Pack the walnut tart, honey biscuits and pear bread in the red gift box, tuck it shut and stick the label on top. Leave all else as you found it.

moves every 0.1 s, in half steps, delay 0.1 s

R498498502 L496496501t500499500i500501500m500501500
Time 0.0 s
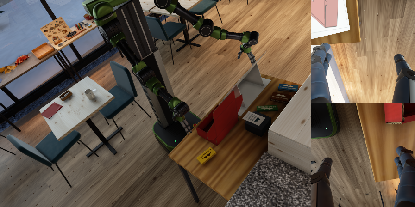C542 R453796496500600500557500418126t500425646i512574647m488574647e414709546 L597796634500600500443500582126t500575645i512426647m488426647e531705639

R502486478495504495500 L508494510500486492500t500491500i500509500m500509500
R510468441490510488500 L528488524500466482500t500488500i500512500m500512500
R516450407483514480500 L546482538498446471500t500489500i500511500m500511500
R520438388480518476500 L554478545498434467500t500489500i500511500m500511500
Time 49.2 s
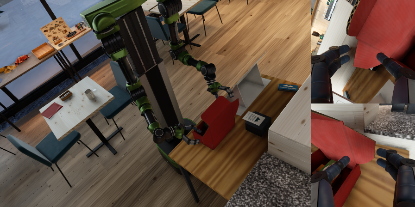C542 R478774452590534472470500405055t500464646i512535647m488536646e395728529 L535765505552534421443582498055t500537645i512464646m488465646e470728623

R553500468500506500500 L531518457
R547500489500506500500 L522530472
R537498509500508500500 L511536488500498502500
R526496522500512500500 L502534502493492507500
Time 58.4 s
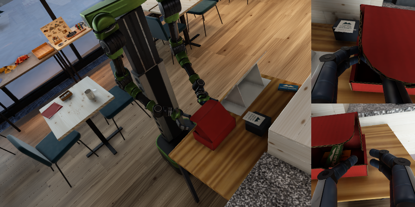C542 R465785486562541433427501432022t500480646i512520646m488520647e367724568 L517791513563535431427500432000t500501644i512485645m488485645e471726632

R465422450549484522500t500505500i500495500m500495500
R504400448562482514500t500505500i500495500m500495500 Lt500489493i500512496m500504499
R532382453569482512500t500505500i500495500m500495500
R547380458571482514500t500505500i500495500m500495500
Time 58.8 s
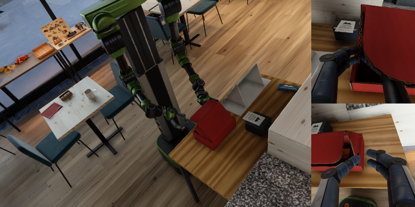C542 R461773480563561452433512427011t500486646i512515647m488514647e376724572 L517791513563535431427500432000t500500643i512485646m488485645e471726632

R572410465566486519500t500505500i500495500m500495500
R602446471557490519500t500506500i500495500m500495500
R636480482549494518500t500505500i500495500m500495500
R656496492544498517500i500495500m500495500
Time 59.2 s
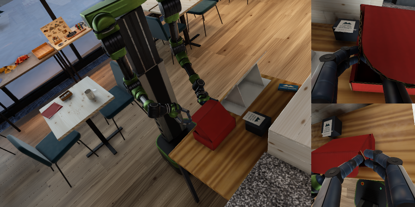C542 R472761475559578480436530429000t500492646i512509647m488509647e385729552 L517791513564535431427500432000t500500643i512485646m488485645e471726633

R660500505538498514500t500502499i500499499m500498499
R649504517532500512500t500507497i500495498m500495498
R616518523523500509500t500511494i500492496m500491496
R579536524515500505500t500514492i500489495m500489495 Lt500492496i500509497m500504499
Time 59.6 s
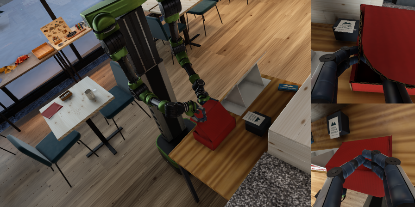C542 R495762475553585497434539436000t500496645i512506646m488505646e398728533 L517791513564536431427500432000t500500643i512485645m488485645e471726633

R547554521510500502500t500507497i500494498m500494498 Lt500497499i500503500m500501500
R527564520508500502500t500500501i500500501m500499500 Lt500501500i500499500m500499500
R517568518506500501500t500500501 Lt500502500i500498500m500498500
R513566515t500501500i500499500 Lt500503500i500497500m500497500
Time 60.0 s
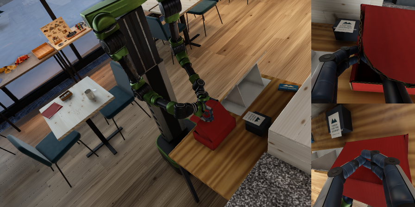C542 R503768478551586502433541438000t500497644i512505646m488504646e404727529 L517791513563536431427500432000t500501644i512484646m488484645e471726633

R508550512504500501500t500501499i500499499m500499499 L499500504t500504500i500496500m500496500
L494498511500502500500t500520502i500487500m500487501
L478498530502506500500t500523502i500484500m500484501
Rt500502499i500498499m500499499 L461498551504512503500t500520501i500489500
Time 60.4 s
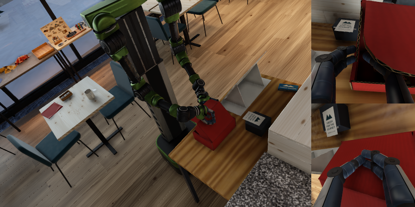C542 R505777480550586504433542439000t500496645i512505646m488504646e405727528 L517791513563536431426500433020t500512645i512476646m488476646e471726633

Rm500499500 L446496569504516503500i500498500m500495500
L440488578504520503500t500495500i500505500m500505500
L430466584501530504500i500512500m500512500
L425440581503540505500t500494500i500512500m500512500
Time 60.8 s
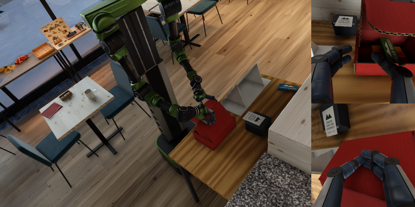C542 R505777480550586504433542439000t500496645i512505646m488505646e405727528 L509791523556538427421500439036t500524645i512471646m488470646e468723641

L426414555505542503500t500495500i500512500m500512500
L431396519510540502500i500501500m500501500
L442384483508530502500t500491498i500503499m500503499
L451380458504522501500t500499500i500501500m500501500
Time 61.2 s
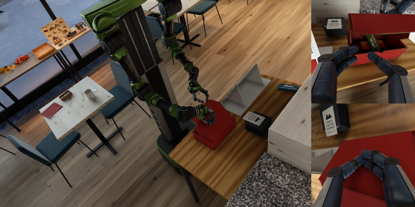C542 R505777480550586504433542439000t500496645i512505646m488504646e405727528 L497778530539541418410500457019t500517645i512481646m488480646e458716652

L458402435500516500500t500496498i500506499m500506499
L461434417498512500500t500503501i500502500m500502500
L464468401498510500500t500499500
L467490389498510500500t500495499i500503499m500503499
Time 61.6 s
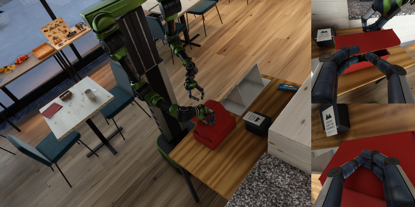C542 R505777480550586504433542439000t500496645i512505646m488504646e405727528 L491764520532542415406500465013t500514644i512484646m488483646e464716654

L468502386500510500500t500500501i500500501m500501500
L471506388500510500500t500503501m500501501
L477506418
hold
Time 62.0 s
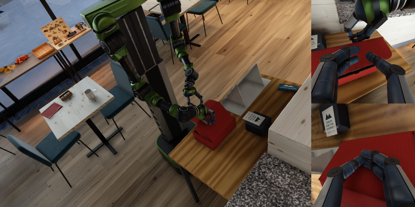C542 R505777480550586504433542439000t500496645i512505646m488504646e405727528 L487764505528542414405500469012t500513645i512485646m488484646e473723642

hold
hold
hold
hold
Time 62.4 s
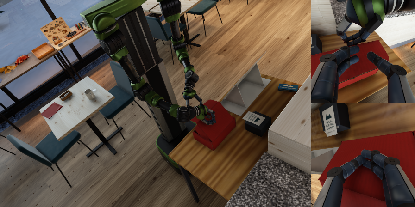C542 R505777480550586504433542439000t500496645i512505646m488504646e405727528 L485765499527542413404500470015t500516645i512484647m488484647e475725637

hold
L500516498
L503532496
L503546496
L505552495
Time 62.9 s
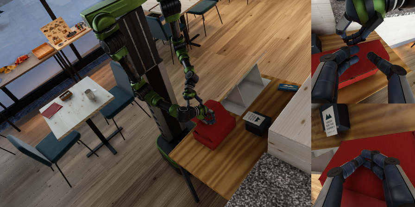C542 R505777480550586504433542439000t500496645i512505646m488504646e405727528 L485767499527542413404500471015t500516645i512484647m488484647e475725636

R497500504 L503554495
R495502505 L503554495
R492504509 L503556496
R490508510 L505556497
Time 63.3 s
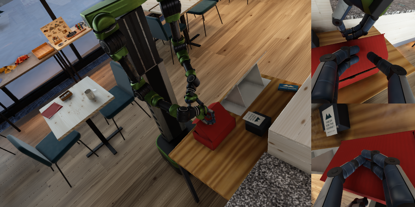C542 R505777480550586504433542439000t500496645i512505646m488505646e405727529 L486773498527542413404500471015t500516645i512484647m488485647e475726633

R487510512 L503556496
R487514514 L500554498m500497501
R484516517 L497554504
R484520519 L495550507t500504500i500494501m500492501
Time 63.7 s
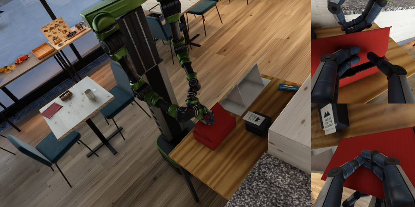C542 R503779482550586504433542439000t500496645i512505646m488505646e403727530 L487783498527542413404500470013t500516645i512487646m488486646e475727630

R484524519 L490548510t500505500i500489502m500491501
R484524519 L487542512i500487502m500491500
R487520516 L484528519i500486502m500493500
R489516512 L482514527t500501500i500486503m500497500
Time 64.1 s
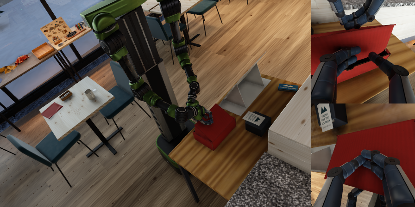C542 R501782484551586504433542439000t500496645i512505646m488504646e401728532 L485791499527542413404500471020t500520645i512487644m488479647e476727628

R489514512 L482500537i500486503m500502500
R489518514 L484490542i500488503m500503500
R487524516 L489482545i500496501
R484534519 L497478546i500505500
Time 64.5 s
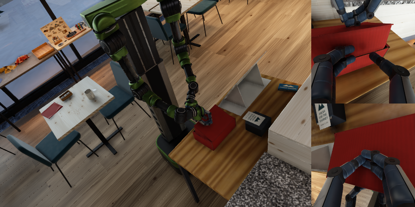C542 R500784485551586504433542439000t500496645i512505646m488503646e400728533 L483792503527542413404500470029t500521645i512473647m488478647e476726632

R482538519 L506476544i500507499
R482540519 L514476542
R485540515 L523476537
R487536514 L528474534i500502500
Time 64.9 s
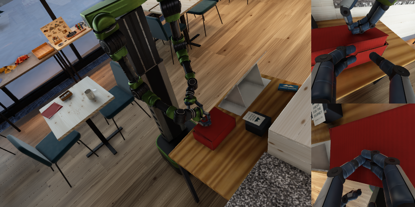C542 R498789488550586504433542439000t500496645i512505646m488504646e399729535 L483789510527542413404500471026t500521645i512478647m488479646e475724639

R490534510 L530476534
R492530509t500501499 L529478530
R495522505 L522484525
R497512504
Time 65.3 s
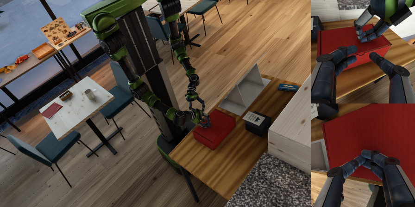C542 R496794490550586504433542439000t500496645i512505646m488504646e398729535 L487786515527542413404500471025t500521645i512479647m488479646e470723643

Ri500499500
hold
hold
R499474496501502496500m500502501 L524498470509508477500
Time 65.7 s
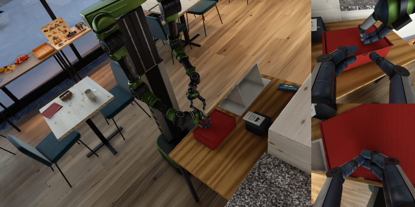C542 R496796490551586504433542439000t500495644i512505646m488502645e398729535 L489784517527542413404500471025t500521645i512480647m488479646e468722644

R497444483504506491500 L551498439517516454500
R493416454503512482500 L578496413525520434500
R487402422503516474500 L595496411533520427500
R480402396500522469500 L610494418539516424500
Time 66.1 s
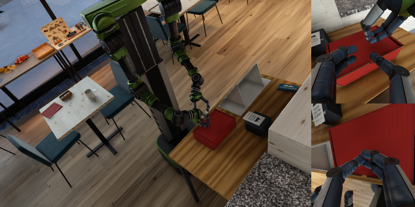C542 R496788486555583503433547442000t500496644i512505646m488505646e397729536 L497784508529543414405524479025t500521645i512480647m488479646e469725637

R473404378494526466500 L620490428545512425500
R466406371490528467500 L628488442551506427500
R464412375487528471500m500499500 L633488455555500429500
R469434408490520480500 L634488471558494432500
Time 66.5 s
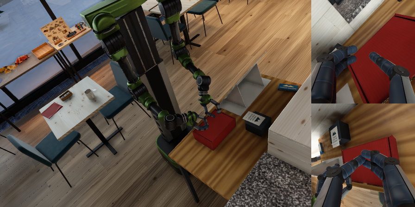C542 R492773468568573494435557450000t500496644i512505646m488505646e396729534 L515784497541548422421561496025t500521645i512480647m488479646e474728622

R480462447493512486500 L635488486561490437500
Rt500502500 L630490501563484439500
L626494515567480442500
L615510527568478446500
